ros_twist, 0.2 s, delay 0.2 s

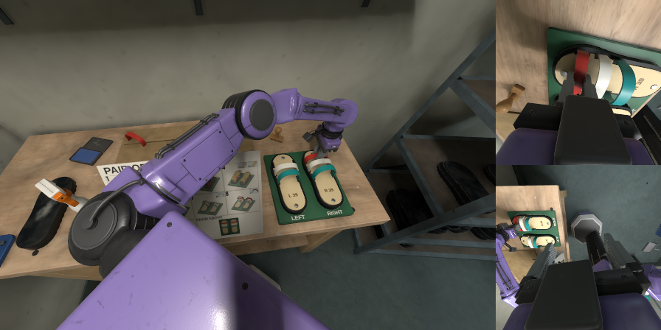R 422 -260 449, 0 0 -100, -62 -78 0, 94. L 636 59 74, 0 0 -100, -74 -67 0, 19. Base. Head 34 55. Camera 112 40 649, 47 32 -82, 56 -83 0

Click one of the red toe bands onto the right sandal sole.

right_twist: {linear: {x: 0.000, y: 0.000, z: 0.000}, angular: {x: 0.00, y: 0.00, z: 0.00}}
right_gripper: {position: 0.094}
left_twist: {linear: {x: 0.000, y: 0.000, z: 0.002}, angular: {x: 0.00, y: 0.00, z: 0.00}}
left_gripper: {position: 0.000}
cmd_vel: {linear: {x: 0.000, y: 0.000}, angular: {z: 0.00}}
head: {pan: 0.00, tilt: 0.00}
